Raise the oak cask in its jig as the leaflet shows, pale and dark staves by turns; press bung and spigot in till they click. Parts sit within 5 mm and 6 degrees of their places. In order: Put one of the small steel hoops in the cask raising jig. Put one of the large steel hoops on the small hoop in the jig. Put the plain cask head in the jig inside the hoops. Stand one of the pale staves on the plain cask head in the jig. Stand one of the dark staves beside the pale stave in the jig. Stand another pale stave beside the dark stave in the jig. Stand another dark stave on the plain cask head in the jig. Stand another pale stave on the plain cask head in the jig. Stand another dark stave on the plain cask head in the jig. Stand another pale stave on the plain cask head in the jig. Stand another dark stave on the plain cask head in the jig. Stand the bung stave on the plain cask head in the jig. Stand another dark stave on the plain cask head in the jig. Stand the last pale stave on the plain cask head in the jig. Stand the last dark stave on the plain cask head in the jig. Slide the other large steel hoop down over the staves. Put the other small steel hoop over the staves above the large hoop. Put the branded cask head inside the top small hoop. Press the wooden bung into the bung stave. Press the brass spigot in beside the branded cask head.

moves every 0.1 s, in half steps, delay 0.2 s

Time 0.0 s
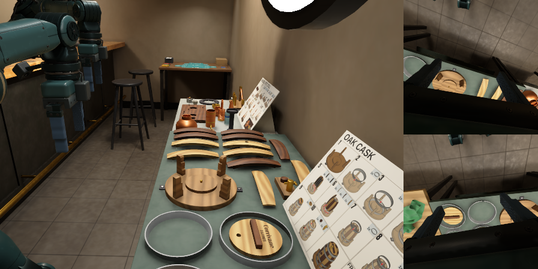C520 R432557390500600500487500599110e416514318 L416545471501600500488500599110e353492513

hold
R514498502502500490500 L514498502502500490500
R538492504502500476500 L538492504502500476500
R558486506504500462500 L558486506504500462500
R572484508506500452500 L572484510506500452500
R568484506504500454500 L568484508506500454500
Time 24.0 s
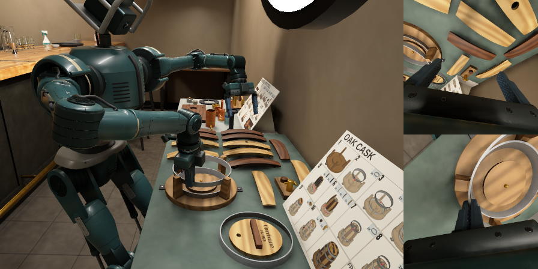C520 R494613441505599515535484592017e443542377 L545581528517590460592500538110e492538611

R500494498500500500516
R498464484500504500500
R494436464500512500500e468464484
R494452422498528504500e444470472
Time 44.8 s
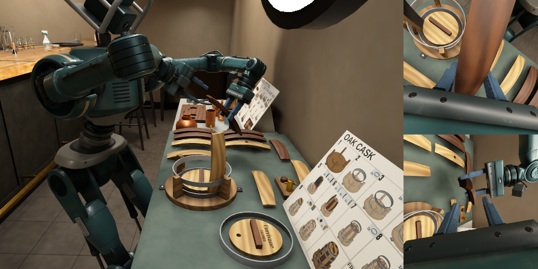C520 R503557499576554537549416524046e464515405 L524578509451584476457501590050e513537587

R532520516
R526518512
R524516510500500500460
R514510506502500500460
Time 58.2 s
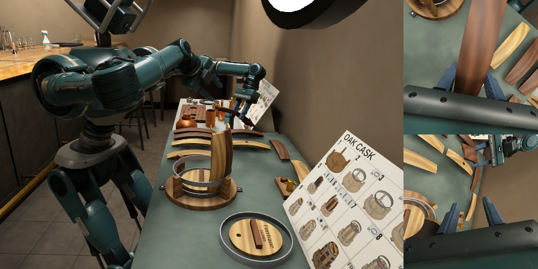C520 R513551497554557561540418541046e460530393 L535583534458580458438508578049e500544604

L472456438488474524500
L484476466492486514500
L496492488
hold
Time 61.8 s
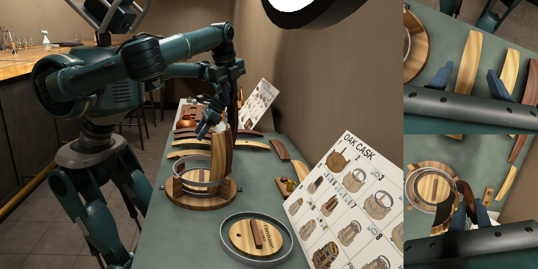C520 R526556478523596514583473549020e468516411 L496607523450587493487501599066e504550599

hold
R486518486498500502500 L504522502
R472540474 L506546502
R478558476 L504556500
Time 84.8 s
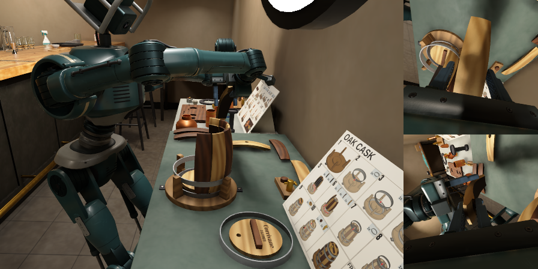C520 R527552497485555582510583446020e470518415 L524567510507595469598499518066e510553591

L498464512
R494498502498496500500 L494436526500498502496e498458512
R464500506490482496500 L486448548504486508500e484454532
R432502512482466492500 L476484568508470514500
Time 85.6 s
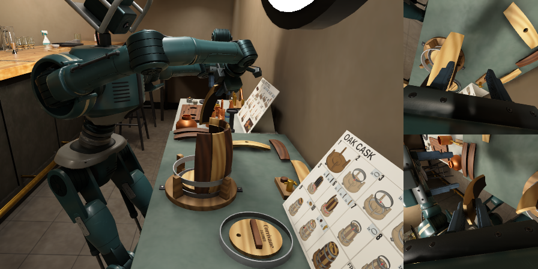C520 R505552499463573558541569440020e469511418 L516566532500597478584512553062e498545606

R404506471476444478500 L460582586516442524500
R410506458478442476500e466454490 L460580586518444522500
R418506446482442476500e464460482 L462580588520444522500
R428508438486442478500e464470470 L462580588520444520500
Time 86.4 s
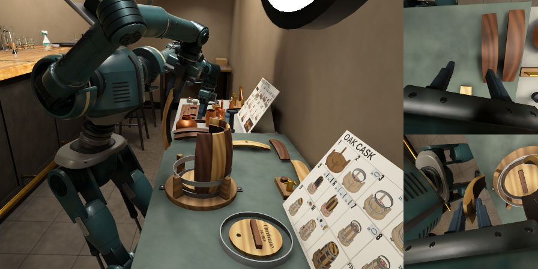C520 R473556477468594505594533487020e455496409 L499601567480598495513507599062e462529624

R491502406498436494500 L486528530510480506500
R505500406500436498500 L496508508504494502500
R522500416500436500500
R538502426500434500500e492524474
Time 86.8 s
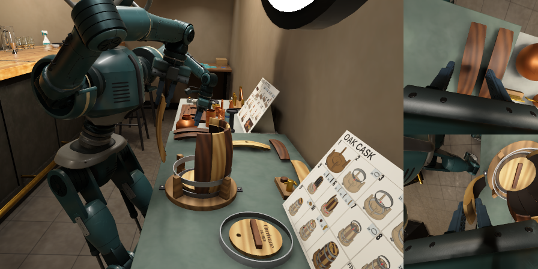C520 R471556455476596489588526539020e448500396 L496608574475597498495501600062e460526624

R556500440500434500500e496502496
R566500452498436500500e500488510
R562500466498446500500e504486514
R550500478500458500500e508496510
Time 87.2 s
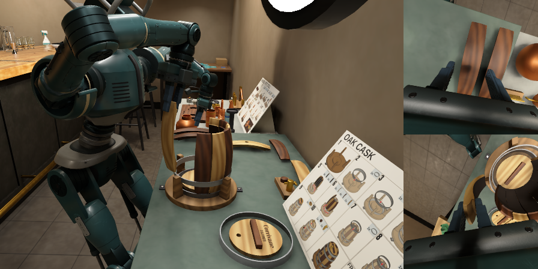C520 R484557442484596478559527576020e447502394 L496608574475597498495501600062e460526624

R528500488500478500500
R510500496500492500500
hold
hold
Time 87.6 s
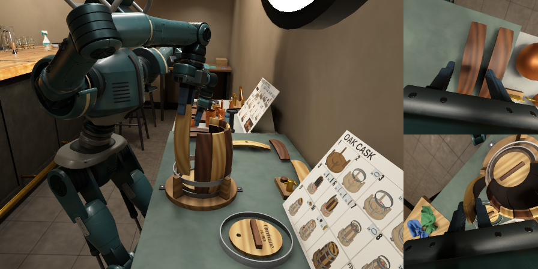C520 R489557440487596476547527584020e448502395 L496608574475597498495501600062e460526624

R512518516502500500500 L504522502
R524538528 L508546504
R522556522502498500500 L508556504
R510564512 L506554504
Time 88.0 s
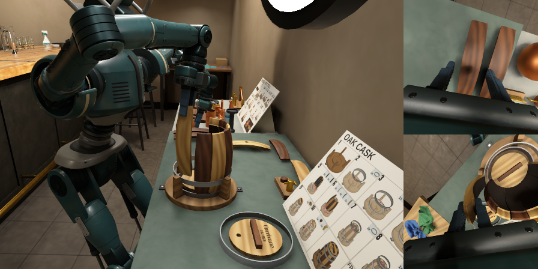C520 R491561443487596477547526584020e452504397 L497613575475597498495501600062e462528624

R504562506500500500500 L500544500
R504552504e514518504 L496538500
R504542502e510514502 L494534500
R502534502e508512500 L492530500
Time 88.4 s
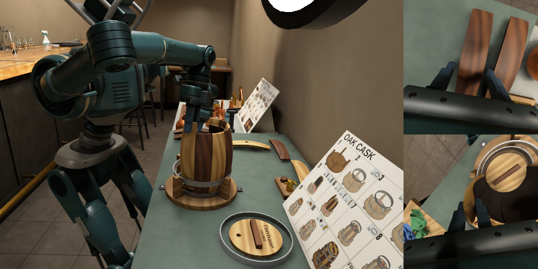C520 R493574445487597477547526585020e456509398 L497623575475597498495501600062e467531623

R500520502 L494520500
R500512500500500500516 L496512500500500500460
L498504500500500500460
L500500500500500500460
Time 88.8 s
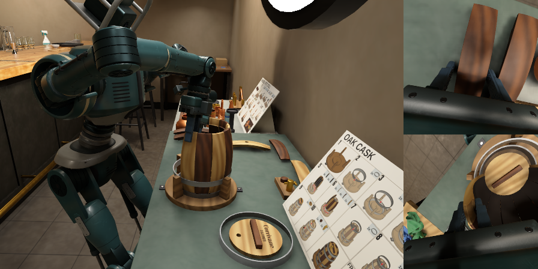C520 R493579445487597478547526585026e457511398 L496628575475597498495501600058e469533623

L500500500500500500460
R502492502 L500494500500500500490
R506462508 L500460500500500500490
R510430518502504500510 L504426494498504498490
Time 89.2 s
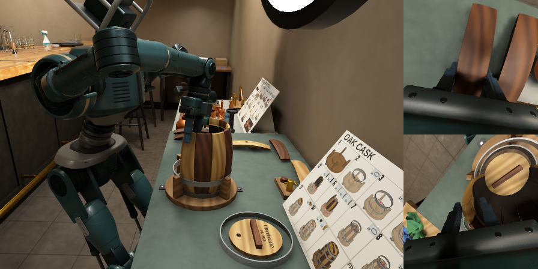C520 R494578446487597478547526585036e457511398 L496626575475597498495501600050e468533623

R518430528508522500500 L518412472488518492500
R528446536514542500500 L534412450478536486500
R534468538518556500500e510492520 L544426434474548482500
R536482538520562500500 L546440426470552478500
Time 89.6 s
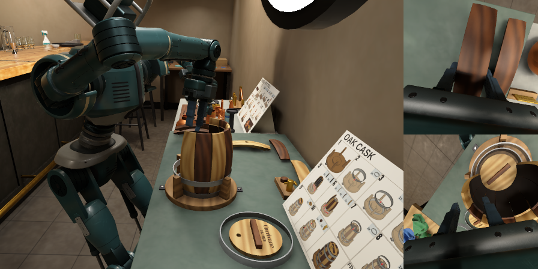C520 R498564452483598488564520574046e458507402 L501608568482598492515511598050e463528624

R536488538520564500500 L548448422468552476500
R536488538520564502500 L548448422470554476500
R538488538520562506500 L548446422472554474500
R538488536518562510500 L548446422474552470500
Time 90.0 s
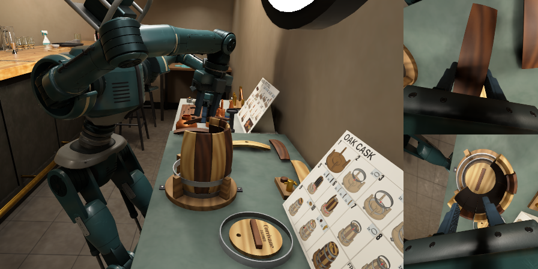C520 R505562460481598509590513542046e460508404 L510597553492597477551524583050e468533623

R536486536518562514500e512506514 L548446424476550466500
R536484538520562518500e512506514 L548444422476552464500
R536484536520560522500 L548446424478550464500
R536486536520558524500 L546448426480548464500
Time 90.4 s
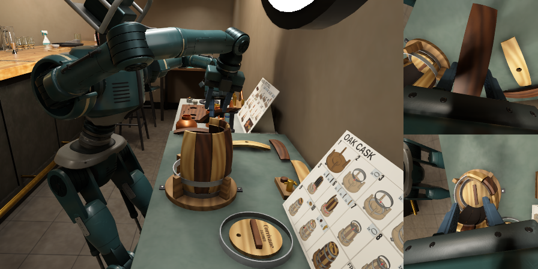C520 R514558469480592535597523494046e463510407 L522583534505591459587517546050e478540620

R536484538520558528500 L538454434482542468500
R536484536518556532500 L528464452486532476500
R536482536518554534500 L516478474492516486500
R536484536520550538500 L506492492496504496500
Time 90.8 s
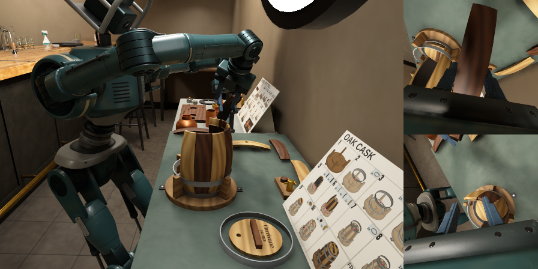C520 R523554478480581556578547459046e467514411 L530574521510584447598500518050e487545614

R536482536520546542500
R536482536518546544500 L500502502500500500500
R536484538518546544500
R534490544520544542500 L498500500
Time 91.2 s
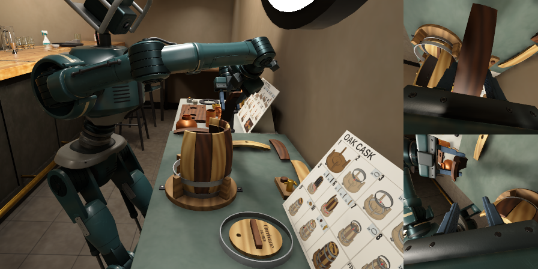C520 R531551486480565573540574445046e471519417 L530574521511583446598499518050e488545614

R524504550516532532500
R512514550508520520500e508510516
R504512534504510510500e504504510
Re500500502
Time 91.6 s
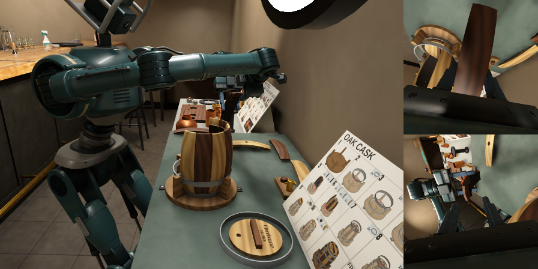C520 R535551495484554582511584447046e474523421 L530574521511583446598499518050e488545614

hold
hold
R496512524
R494524546
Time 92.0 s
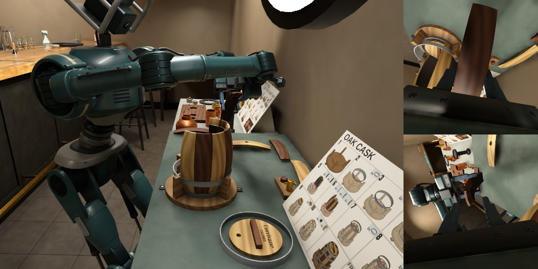C520 R535552497484554583510584447046e474523421 L530574521511583446598499518050e488545614

R492526550
R494522538498502498500
R494520530
R496516524500500500460
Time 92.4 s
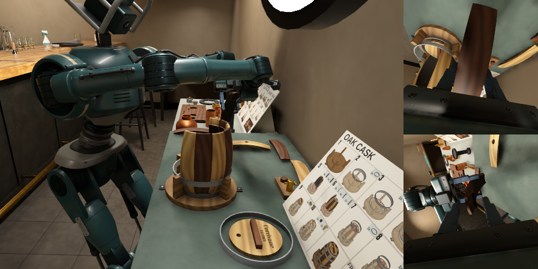C520 R533557507485554583510584447046e475525425 L530574521511583446598499518050e488545614

R498510516500500500460
R500504506500500500460
hold
hold
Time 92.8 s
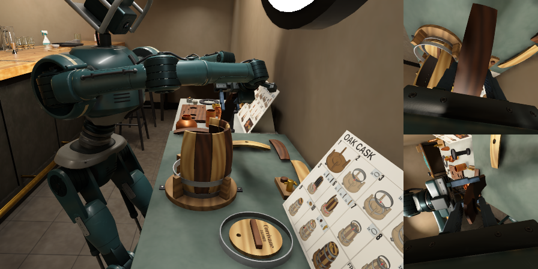C520 R533559510485554583510584447023e476526426 L530574521511583446598499518050e488545614

hold
L500500500500500500516
hold
hold
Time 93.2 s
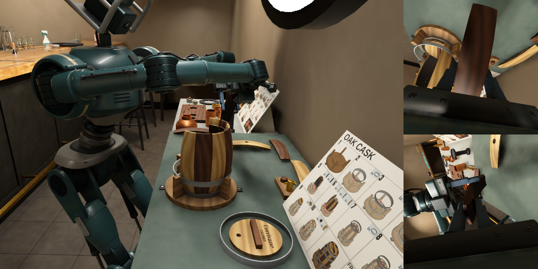C520 R533559510485554583510584447020e476526426 L530574521511583446598499518054e488545614

hold
L500494504
L496466522
R494498500500498500500 L496440542500496502500
